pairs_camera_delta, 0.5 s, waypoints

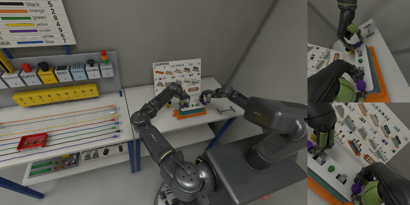R 373 -2 1028, -4 69 73, -38 -68 62, 25, tips 15 25 124, 24 66 125, 6 66 125, -10 40 59, -22 40 53. L 207 25 987, -7 70 71, -83 35 -42, 26, tips 16 -26 125, 23 -67 126, 6 -67 125, -10 -41 58, -22 -41 53. Base. Camera 815, 7 -69 -72

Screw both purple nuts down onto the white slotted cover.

R: position x=+0 y=+1 z=+1 rotation rx=+2.6 ry=-36.2 rz=-37.9 grip=+1 thumb thumb_x=+0 thumb_y=+1 thumb_z=+0 index index_x=+0 index_y=+0 index_z=+0 middle middle_x=+0 middle_y=+1 middle_z=+0 ring ring_x=+0 ring_y=-1 ring_z=+3 little little_x=+1 little_y=-1 little_z=+3 | L: position x=+1 y=+0 z=-1 rotation rx=+3.4 ry=-36.0 rz=-37.6 grip=+1 thumb thumb_x=+0 thumb_y=+0 thumb_z=+0 index index_x=+0 index_y=+0 index_z=+0 middle middle_x=+0 middle_y=+0 middle_z=+1 ring ring_x=+0 ring_y=+0 ring_z=+2 little little_x=+0 little_y=+0 little_z=+2 | base forward=+1 left=+0 turn_left=+0.0
